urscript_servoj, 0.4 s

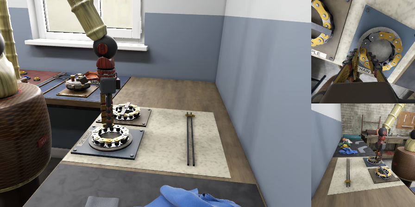R joints -6 2 44 106 0 28 -22, 461 43 863, 0 0 -100, 46 -89 0, 27. Torso joints 208. Base. Camera 749 -735 1261, -13 92 -37, 99 15 4
servoj([-0.0992, 0.0366, 0.7718, 1.8420, -0.0048, 0.4914, -0.3787])
rq_move(203)
set_torso([0.208])
set_base([0.000, 0.000, 0.0000])

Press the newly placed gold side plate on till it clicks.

servoj([-0.0999, 0.0361, 0.7701, 1.8417, -0.0043, 0.4950, -0.3775])
rq_move(234)
set_base([0.000, 0.000, -0.0001])
